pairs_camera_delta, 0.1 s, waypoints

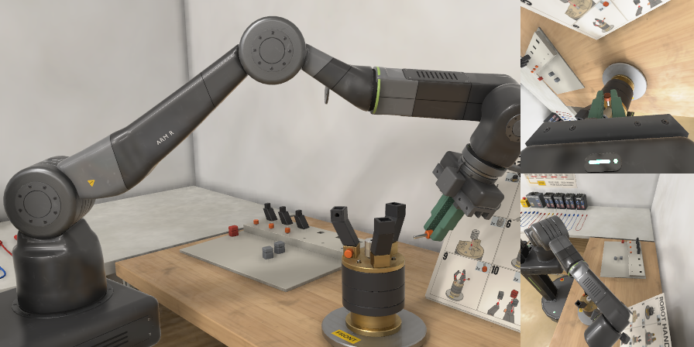R 291 92 962, -36 78 51, 25 61 -75, 13. Base. Camera 466, -4 -98 -19

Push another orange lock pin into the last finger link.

position x=-12 y=+8 z=-16 rotation rx=-4.0 ry=+2.3 rz=+2.3 grip=-13 | base forward=+0 left=+0 turn_left=+0.0
